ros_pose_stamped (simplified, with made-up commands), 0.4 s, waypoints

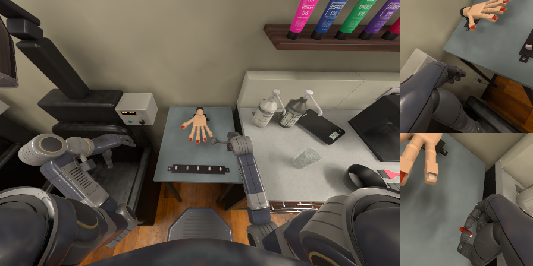R 470 -156 30, 2 0 -100, 99 -17 1, 0, tips 17 35 106, 19 56 108, 6 45 62, -10 42 56, -22 42 51. L 358 329 152, 0 0 -100, -86 52 0, 96, tips 15 12 123, 21 -106 124, 4 -106 125, -12 -107 122, -28 -104 102. Base. Head 0 54. Camera 105 1 663, 58 0 -81, 0 -100 0
right_pose: {position: {x: 0.4698, y: -0.1559, z: 0.0297}, orientation: {x: 0.764, y: 0.645, z: 0.007, w: 0.003}}
right_gripper: {position: 0.0004}
right_thumb: {thumb_x: 0.0175, thumb_y: 0.0350, thumb_z: 0.1063}
right_index: {index_x: 0.0186, index_y: 0.0556, index_z: 0.1080}
right_middle: {middle_x: 0.0064, middle_y: 0.0453, middle_z: 0.0623}
right_ring: {ring_x: -0.0100, ring_y: 0.0424, ring_z: 0.0560}
right_little: {little_x: -0.0219, little_y: 0.0421, little_z: 0.0510}
left_pose: {position: {x: 0.3584, y: 0.3290, z: 0.1520}, orientation: {x: 0.491, y: -0.871, z: 0.000, w: 0.001}}
left_gripper: {position: 0.0960}
left_thumb: {thumb_x: 0.0151, thumb_y: 0.0120, thumb_z: 0.1231}
left_index: {index_x: 0.0211, index_y: -0.1057, index_z: 0.1242}
left_middle: {middle_x: 0.0040, middle_y: -0.1062, middle_z: 0.1253}
left_ring: {ring_x: -0.0125, ring_y: -0.1069, ring_z: 0.1215}
left_little: {little_x: -0.0281, little_y: -0.1044, little_z: 0.1022}
base: {forward: 0.0000, left: 0.0000, turn_left: 0.000}
head: {pan: 0.000, tilt: 0.948}

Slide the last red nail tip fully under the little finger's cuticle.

right_pose: {position: {x: 0.4686, y: -0.1382, z: 0.0482}, orientation: {x: 0.559, y: 0.829, z: 0.023, w: -0.001}}
right_gripper: {position: 0.0000}
right_thumb: {thumb_x: 0.0182, thumb_y: 0.0401, thumb_z: 0.1038}
right_index: {index_x: 0.0193, index_y: 0.0514, index_z: 0.1058}
right_middle: {middle_x: 0.0064, middle_y: 0.0453, middle_z: 0.0622}
right_ring: {ring_x: -0.0101, ring_y: 0.0426, ring_z: 0.0556}
right_little: {little_x: -0.0216, little_y: 0.0422, little_z: 0.0512}
left_pose: {position: {x: 0.3586, y: 0.3291, z: 0.1519}, orientation: {x: 0.491, y: -0.871, z: 0.000, w: 0.001}}
base: {forward: 0.0000, left: -0.0001, turn_left: 0.000}
head: {pan: 0.000, tilt: 0.947}
